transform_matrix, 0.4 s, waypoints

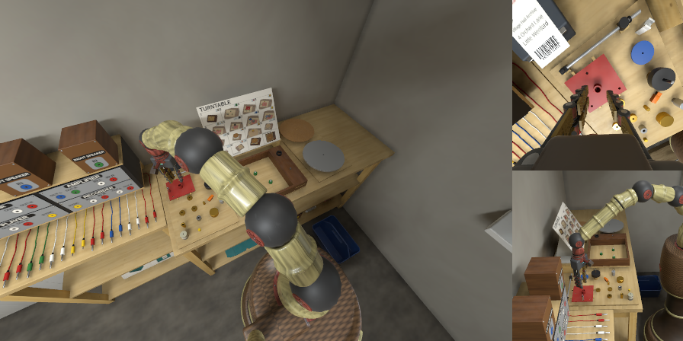R 704 323 103, -1 -1 -100, -51 -86 1, 38. Base. Camera 49 168 899, 54 -25 -80, -41 -91 1
matrix: 0.862 -0.507 -0.010 0.704 -0.507 -0.862 -0.009 0.323 -0.004 0.013 -1.000 0.103; gripper: 0.038
base: 0.000 0.000 0.000

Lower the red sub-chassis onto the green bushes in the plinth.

matrix: 0.864 -0.503 -0.005 0.701 -0.503 -0.864 0.001 0.323 -0.004 0.002 -1.000 0.046
